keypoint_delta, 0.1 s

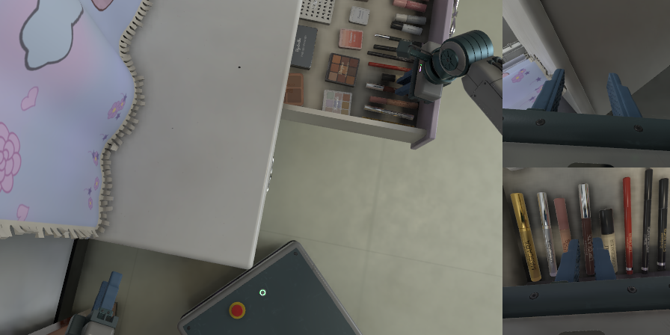R 337 985 341, -23 97 4, 21 0 98, 15. L -272 915 -82, 13 49 86, -52 77 -36, 50. Camera 1657, 0 99 16, 100 0 0

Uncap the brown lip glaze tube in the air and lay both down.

R503516499497500502497500502 L500500500500500500500500500
